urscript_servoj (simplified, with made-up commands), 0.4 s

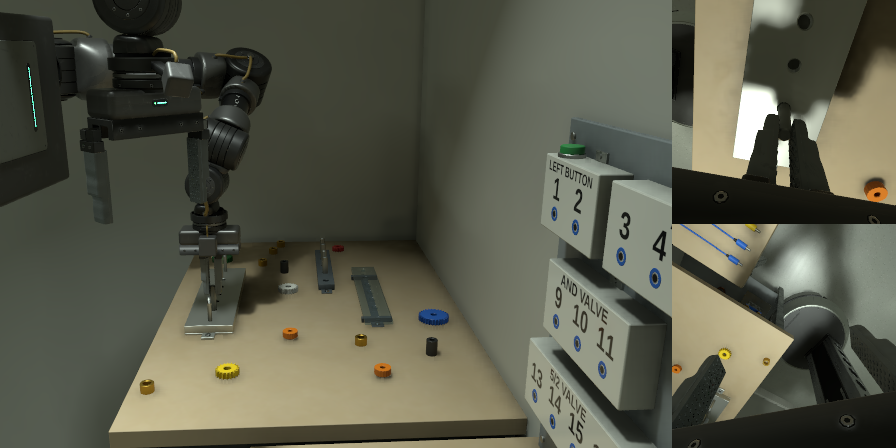R joints 131 33 -113 128 -70 28 -141, 419 -222 356, 0 0 -100, -59 -80 0, 110. L joints 89 38 -124 131 -63 -22 95, 350 263 67, 0 0 -100, 99 11 0, 11. Torso joints 834. Base. Camera 654 -881 517, -5 96 -27, 100 6 0
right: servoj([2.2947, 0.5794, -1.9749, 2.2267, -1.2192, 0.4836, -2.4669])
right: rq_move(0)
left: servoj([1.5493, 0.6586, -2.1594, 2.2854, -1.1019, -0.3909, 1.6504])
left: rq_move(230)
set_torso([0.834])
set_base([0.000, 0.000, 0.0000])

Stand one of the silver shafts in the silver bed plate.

right: servoj([2.2935, 0.5782, -1.9757, 2.2239, -1.2193, 0.4836, -2.4688])
left: servoj([1.5063, 0.6587, -2.1623, 2.2471, -1.0814, -0.4191, 1.6115])
left: rq_move(254)
set_base([0.000, 0.000, 0.0001])
